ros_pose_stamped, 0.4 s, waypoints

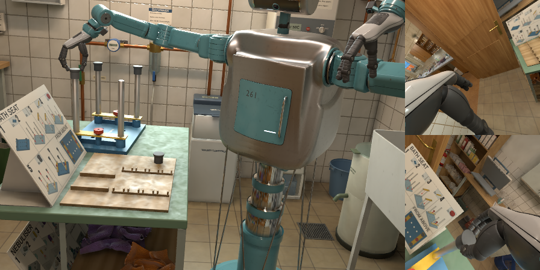R 393 -671 322, 0 0 -100, 82 -57 0, 35, tips 15 22 124, 21 72 125, 4 71 125. L 354 360 474, 1 0 -100, -97 26 -1, 96, tips 15 12 123, 21 -106 124, 4 -106 125. Base. Camera 1266 641 610, -75 -58 -33, -63 77 8
right_pose: {position: {x: 0.3933, y: -0.6712, z: 0.3217}, orientation: {x: -0.885, y: -0.466, z: 0.000, w: 0.001}}
right_gripper: {position: 0.0349}
right_thumb: {thumb_x: 0.0152, thumb_y: 0.0215, thumb_z: 0.1241}
right_index: {index_x: 0.0209, index_y: 0.0716, index_z: 0.1251}
right_middle: {middle_x: 0.0043, middle_y: 0.0712, middle_z: 0.1253}
left_pose: {position: {x: 0.3545, y: 0.3601, z: 0.4742}, orientation: {x: -0.609, y: 0.793, z: -0.002, w: 0.002}}
left_gripper: {position: 0.0960}
left_thumb: {thumb_x: 0.0152, thumb_y: 0.0120, thumb_z: 0.1231}
left_index: {index_x: 0.0212, index_y: -0.1057, index_z: 0.1242}
left_middle: {middle_x: 0.0041, middle_y: -0.1062, middle_z: 0.1253}
base: {forward: 0.0000, left: 0.0000, turn_left: 0.000}

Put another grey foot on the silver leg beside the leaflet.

right_pose: {position: {x: 0.3931, y: -0.6713, z: 0.3099}, orientation: {x: -0.885, y: -0.466, z: 0.000, w: 0.001}}
right_gripper: {position: 0.0201}
right_thumb: {thumb_x: 0.0162, thumb_y: 0.0319, thumb_z: 0.1221}
right_index: {index_x: 0.0205, index_y: 0.0653, index_z: 0.1237}
right_middle: {middle_x: 0.0046, middle_y: 0.0673, middle_z: 0.1243}
